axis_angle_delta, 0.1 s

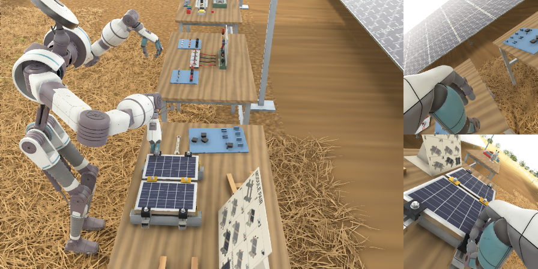R 571 -270 113, 1 0 -100, 5 -100 0, 0, tips 24 43 133, 27 72 135, 9 55 82. L 444 524 291, 0 1 -100, -100 0 0, 40, tips 21 -28 153, 33 -89 155, 9 -88 155. Base. Camera 807 -1739 1232, -1 83 -56, 100 3 2

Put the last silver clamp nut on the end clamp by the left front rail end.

right position: 0.1 0.0 0.4; rotation: -0.01 0.04 1.00 6.4; gripper: 0.0; index: 0.0 0.0 0.0; middle: 0.0 0.0 0.0
left position: 0.1 0.0 0.0; gripper: 4.0; thumb: 0.0 0.0 0.0; index: 0.0 0.0 0.0
base: 0.0 0.0 0.0
